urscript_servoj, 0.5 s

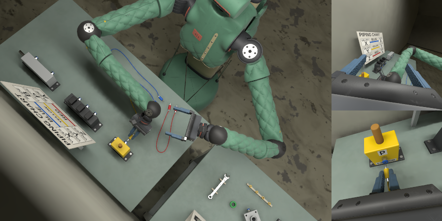R joints 95 25 -99 110 -133 83 94, 811 41 61, 69 -4 -73, -6 -100 0, 14. L joints 58 56 -30 122 -71 42 -16, 695 172 380, 36 -93 -7, -93 -36 -3, 110. Torso joints 578. Camera 1049 240 1634, -28 -9 -95, -63 77 11
servoj([1.6566, 0.4432, -1.7235, 1.9253, -2.3136, 1.4479, 1.6423]) # right
rq_move(224) # right
servoj([1.0142, 0.9744, -0.5296, 2.1252, -1.2425, 0.7272, -0.2871]) # left
rq_move(0) # left
set_torso([0.578])

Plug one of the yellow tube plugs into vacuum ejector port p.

servoj([1.6521, 0.4428, -1.7233, 1.9004, -2.3213, 1.4293, 1.6223]) # right
rq_move(255) # right
